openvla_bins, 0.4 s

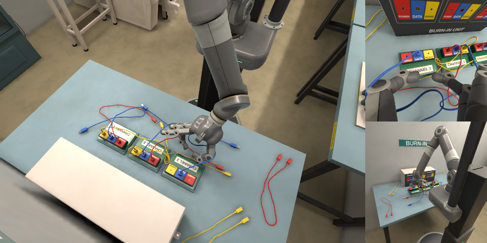R 26 118 759, -48 69 55, -73 -66 18, 25, tips 0 -26 157, 30 123 159, 0 23 160, -30 124 158. Base. Camera 839, 1 -49 -87

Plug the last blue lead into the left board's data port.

119 119 125 97 184 160 40 128 128 129 128 128 128 128 129 129 128 127 130 128 128 128
